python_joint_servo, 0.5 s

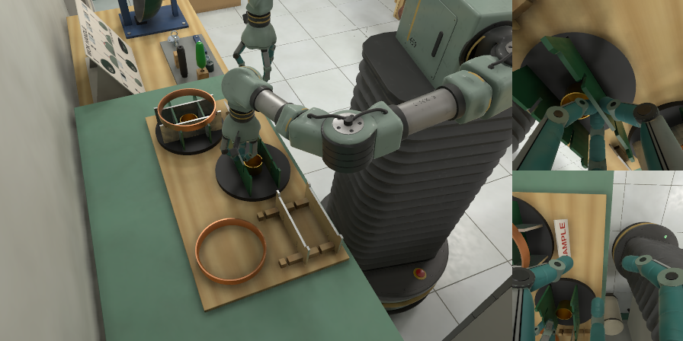R joints 101 41 -104 109 -114 97 55, 471 -192 181, 0 0 -100, -95 31 0, 68, tips 0 -42 147, 36 21 147, -36 21 147. L joints 82 17 -91 79 -127 98 43, 564 51 92, 4 -5 -100, 98 18 3, 0, tips 0 11 146, 4 -4 145, -6 -4 145. Torso joints 364. Base. Camera 659 772 873, -12 -64 -76, -98 18 1
right.servo_j([1.769, 0.711, -1.813, 1.909, -1.986, 1.700, 0.967])
right.gripper.move(0.068)
right.move_thumb(0.000, -0.042, 0.147)
right.move_index(0.036, 0.021, 0.147)
right.move_middle(-0.036, 0.021, 0.147)
left.servo_j([1.431, 0.297, -1.588, 1.376, -2.224, 1.707, 0.742])
left.gripper.move(0.000)
left.move_thumb(0.000, 0.011, 0.146)
left.move_index(0.004, -0.004, 0.145)
left.move_middle(-0.006, -0.004, 0.145)
torso.move(0.364)
base.move(0.000, 0.000, 0.000)

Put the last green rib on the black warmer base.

right.gripper.move(0.069)
right.move_thumb(0.000, -0.043, 0.147)
right.move_index(0.037, 0.021, 0.147)
left.servo_j([1.430, 0.262, -1.621, 1.328, -2.232, 1.722, 0.730])
left.gripper.move(0.023)
left.move_thumb(0.000, -0.011, 0.132)
left.move_index(-0.021, 0.012, 0.122)
left.move_middle(0.020, 0.012, 0.123)
